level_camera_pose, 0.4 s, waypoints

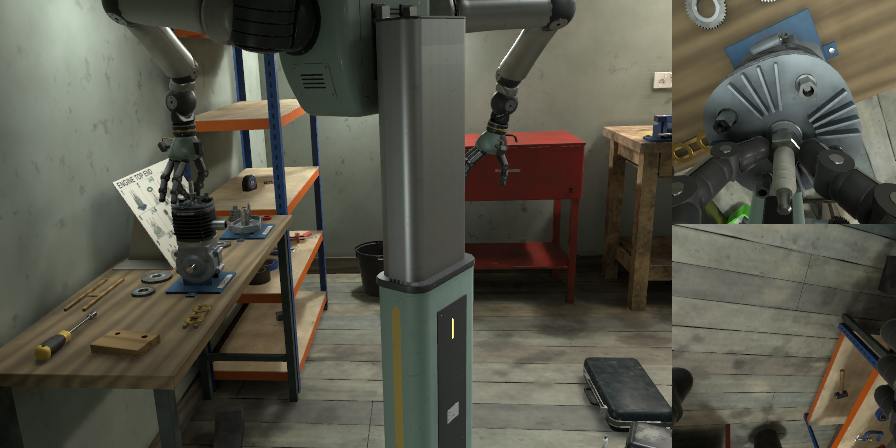R 419 394 1838, -23 96 13, -96 -21 -18, 117, tips 0 -68 145, 23 67 147, 0 67 147, -23 67 147. L -397 337 1594, 0 100 0, 58 0 82, 16, tips 0 17 144, 23 -77 145, 0 -16 146, -23 -79 144. Base. Camera 596, -1 27 96, 100 5 0
R605598710477596513404479482117t500500500i500500500m500500500r500500500 L401584648500600500558500582016t500500500i500500500m500500500r500500500 B500500500

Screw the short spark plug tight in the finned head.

R605598709477596513404479482118t500499500i500499500r500499500 L401584648500600500599500510002t500485494m500522490r500501500 B500500501
